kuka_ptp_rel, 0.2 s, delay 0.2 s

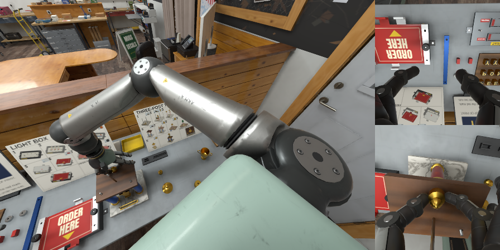R joints 100 -6 -118 78 -63 16 -92, 522 74 196, 0 1 -100, -5 -100 -1, 21, tips 0 -21 145, 23 87 140, 0 17 146, -23 86 142. L joints 116 64 -128 87 -76 12 1, 514 500 262, 0 0 -100, 33 94 0, 55, tips 0 37 144, 23 -102 129, 0 -36 147, -23 -103 129. Torso joints 910. Base. Camera 117 -46 784, 51 -42 -75, -63 -77 0

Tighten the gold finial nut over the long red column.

R: PTP_REL {A1 -1.76, A2 0.60, A3 2.81, A4 -0.65, A5 -2.69, A6 -2.17, A7 20.68}
R: GRIP(6.1)
R: SET_index({index_x 0.0, index_y -1.3, index_z 0.6})
L: PTP_REL {A1 0.10, A2 0.05, A3 0.01, A4 0.08, A5 -0.09, A6 -0.01, A7 0.01}
L: GRIP(55.7)
